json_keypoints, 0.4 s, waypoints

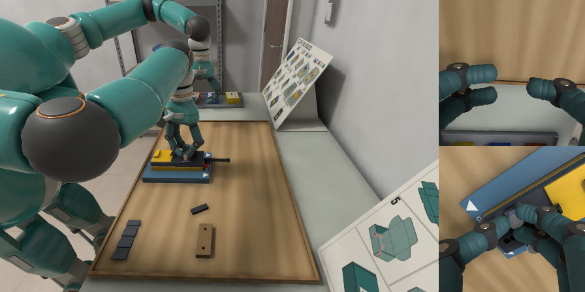R 442 -4 87, 0 0 -100, -87 49 0, 3, tips 0 -10 144, 12 11 145, -12 8 145. L 461 258 115, 0 0 -100, -100 0 0, 25, tips 0 21 129, 12 -20 131, -12 -20 130. Base. Camera 553 -516 430, -4 84 -54, 100 4 -2
{"right": {"points": [441.6, -4.1, 207.3, 451.8, -9.5, 87.3, 431.7, 1.8, 87.3], "thumb": [0.0, -10.3, 143.7], "index": [11.5, 11.4, 145.4], "middle": [-11.5, 8.4, 144.7]}, "left": {"points": [461.6, 257.7, 235.2, 439.1, 257.9, 115.2, 483.9, 258.0, 115.1], "thumb": [0.0, 21.5, 129.0], "index": [11.5, -20.3, 130.5], "middle": [-11.5, -20.4, 130.4]}, "base": [0.0, 0.0, 0.000]}

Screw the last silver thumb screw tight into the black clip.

{"right": {"points": [438.7, -6.2, 207.3, 440.8, -15.7, 87.3, 437.4, 4.2, 87.4], "thumb": [0.0, 2.6, 137.3], "index": [11.5, 0.5, 140.9], "middle": [-11.5, 1.5, 141.7]}, "left": {"points": [463.2, 258.2, 235.3, 438.9, 258.0, 115.6, 484.0, 258.0, 114.9], "thumb": [0.0, 21.4, 129.2], "index": [11.5, -20.7, 130.5], "middle": [-11.5, -20.8, 130.4]}, "base": [0.2, 0.1, 0.000]}
